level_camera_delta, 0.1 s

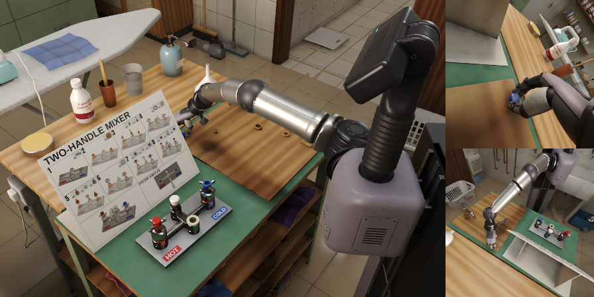R -150 975 1160, 0 100 0, -99 0 15, 17, tips 13 25 104, 20 54 105, 6 55 105, -8 34 49. Base. Camera 1000, -1 67 74, 100 1 0

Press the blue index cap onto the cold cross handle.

R505463494500498500485t502513496i499493498m500493498r500501498 B500500500
